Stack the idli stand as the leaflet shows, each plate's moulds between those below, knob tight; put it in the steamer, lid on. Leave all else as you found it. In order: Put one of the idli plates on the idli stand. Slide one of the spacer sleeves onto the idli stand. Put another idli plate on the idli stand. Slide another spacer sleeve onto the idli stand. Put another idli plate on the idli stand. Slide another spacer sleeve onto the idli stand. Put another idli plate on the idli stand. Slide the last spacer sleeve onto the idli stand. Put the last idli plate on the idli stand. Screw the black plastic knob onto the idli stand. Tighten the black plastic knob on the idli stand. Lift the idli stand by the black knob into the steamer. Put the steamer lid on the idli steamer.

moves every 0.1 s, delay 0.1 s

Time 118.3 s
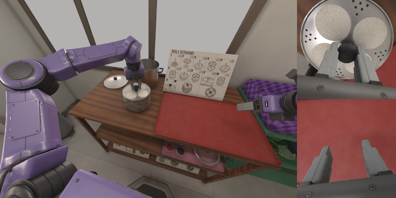C545 R598583317505582557600500492053e631567215 L479595364500600500599500510030e414545311 E517545

L501500501500574500500
L501500501500574499500
L501500501500574499500
L501500500500573499500
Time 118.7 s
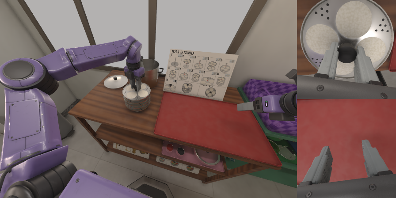C545 R598583317505582557600500492053e631567215 L479595364500600500575500433030e415544311 E517545

L502500500500573499500
L502500500500573499500
L502500500500574499500
L502500499500574499500
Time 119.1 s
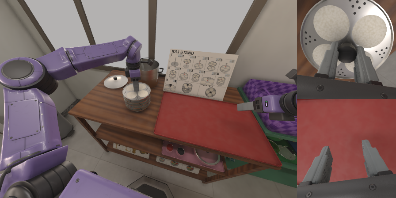C545 R598583317505582557600500492053e631567215 L479595364500600500513500401030e415543310 E517545

L502500499500574499500
L502500499500574500500
L502500499500574500500
L501500498500574500500
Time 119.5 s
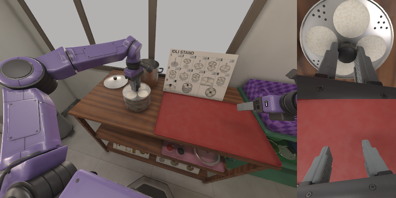C545 R598583317505582557600500492053e630567215 L479596364500600500427500431030e415543310 E517545

L501500498500573500500
L501500498500570500500
L500500498500550500500
L500500498500528500500
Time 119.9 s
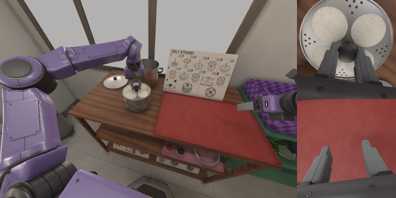C545 R598583317505582557600500492053e630567215 L479596364500600500400500501030e415542310 E517545

hold
hold
L499500499
L499500499500500500500
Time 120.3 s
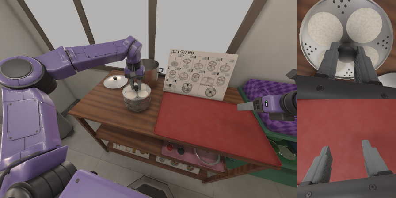C545 R598583317505582557600500492053e630567215 L479596364500600500401500511030e415542310 E517545

hold
hold
L499500499500499500511
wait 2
L500500499500500500500
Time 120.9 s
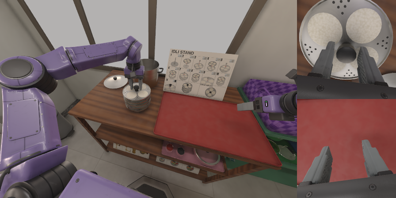C545 R598583317505582557600500492053e630567215 L479596364500600500401500510041e415542310 E517545

L500500500500488500500
L500500500500466500500
L500500500500445500500
L500500500500432500500
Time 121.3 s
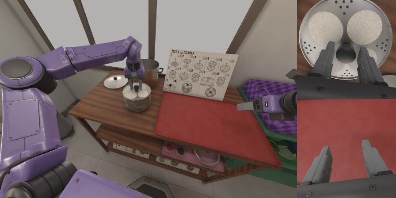C545 R598583317505582557600500492053e630567215 L479596364500600500400500498041e415542310 E517545

L500500500500428500500
L500500500500427499500
L500500500500426499500
L500500500500426499500
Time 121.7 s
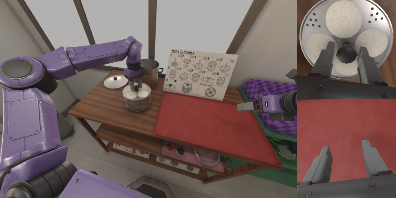C545 R598583317505582557600500492053e630567215 L479596364500600500437500422041e415543310 E517545

L500500500500426500500
L501499500500427500500
L501499500500427500500
L501499500500427500500
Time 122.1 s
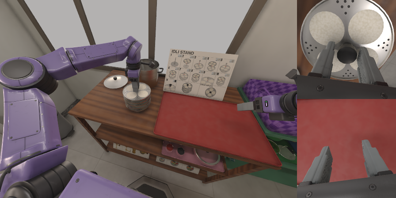C545 R598583317505582557600500492053e630567215 L479596364500600500505500400041e415543310 E517545

L500500500500427500500e498505502
L500500500500426500500
L500500500500426500500
L500500500500426500500
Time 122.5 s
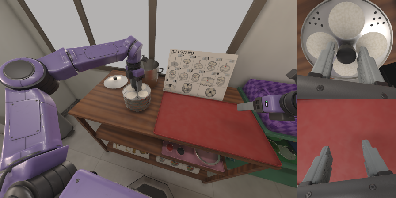C545 R598583317505582557600500492053e630567215 L480596364500600500583500444041e415545311 E517545

L500500500500427500500
L500500500500427500500
L500500500500427500500
L500500500500427500500
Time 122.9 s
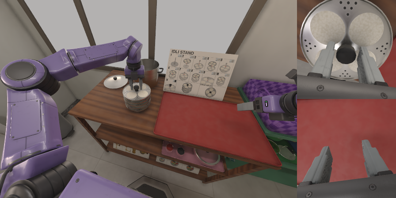C545 R598583317505582557600500492053e630567215 L480596364500600500597500524041e414545311 E517545

L500500500500426500500
L500500500500426500500
L500500500500426500500
L500500500500427500500
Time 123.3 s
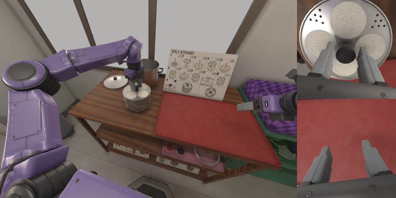C545 R598583317505582557600500492053e630567215 L480596364500600500548500588041e414546312 E517545

L501500500500427500500
L501500500500427500500
L501500500500426500500
L500500500500426500500
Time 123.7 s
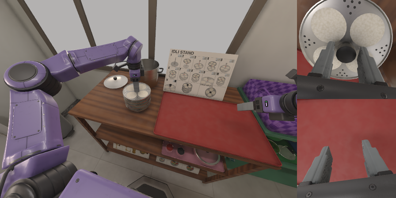C545 R598583317505582557600500492053e630567215 L480596364500600500468500595041e414547312 E517545

L500500500500439499500
L500500500500461499500
hold
hold
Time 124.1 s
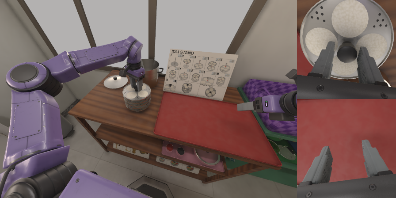C545 R598583317505582557600500492053e630567215 L480596364500600500418500558041e414548313 E517545

L500500499500499500460
hold
L500500499
hold
